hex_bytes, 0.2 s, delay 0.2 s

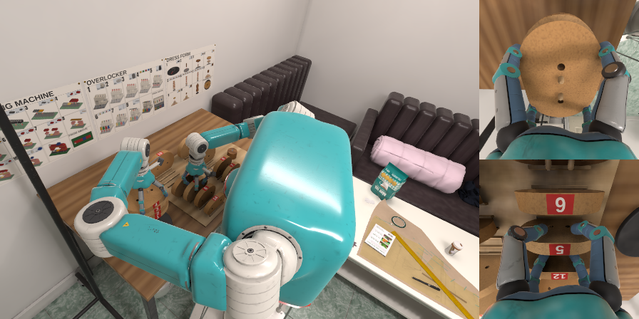R -82 826 779, 0 100 -1, -98 0 -19, 51, tips 0 -32 123, 32 0 124, 0 32 123, -32 0 123. L -241 722 594, 1 100 1, 98 -1 20, 126, tips 0 73 122, 68 0 124, 0 -67 124, -70 0 123. Base. Camera 917, 9 65 76, 99 -13 0

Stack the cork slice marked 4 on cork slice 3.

800800800800800800A9C8008467F37BB8007F28007C77FB8328007FF8008027FA8008008001BF80D9328199477D382D84D6A685364D7E0886800800800
